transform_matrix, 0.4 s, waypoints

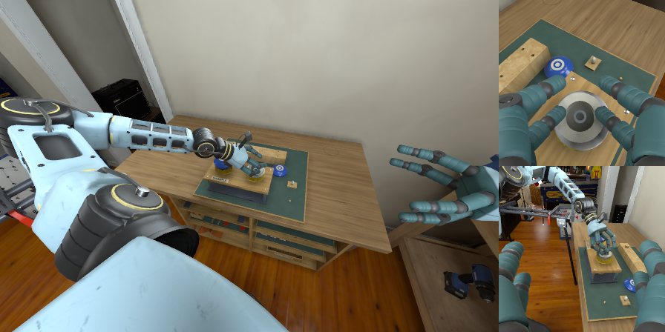R 443 -45 371, -30 94 -16, 95 32 8, 112, tips 19 -66 131, 19 66 131, -19 66 131, -19 -66 131. L 456 305 173, 66 -40 -63, -52 -85 -1, 31, tips 19 24 131, 19 -23 131, -19 -25 131, -19 22 130. Camera 110 50 611, 52 45 -73, 65 -76 0
right matrix: -0.124 0.945 -0.302 0.443 0.131 0.318 0.939 -0.045 0.984 0.077 -0.163 0.371; gripper: 0.112; thumb: 0.019 -0.066 0.131; index: 0.019 0.066 0.131; middle: -0.019 0.066 0.131; ring: -0.019 -0.066 0.131
left matrix: 0.535 -0.522 0.665 0.456 -0.336 -0.853 -0.399 0.305 0.775 -0.010 -0.632 0.173; gripper: 0.031; thumb: 0.019 0.024 0.131; index: 0.019 -0.023 0.131; middle: -0.019 -0.025 0.131; ring: -0.019 0.022 0.130

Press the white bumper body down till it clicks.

right matrix: -0.124 0.945 -0.302 0.444 0.132 0.318 0.939 -0.044 0.983 0.076 -0.164 0.371
left matrix: 0.546 -0.521 0.656 0.456 -0.334 -0.854 -0.400 0.306 0.769 0.000 -0.640 0.160; thumb: 0.019 0.023 0.131; index: 0.019 -0.024 0.131; middle: -0.019 -0.022 0.132; ring: -0.019 0.024 0.132
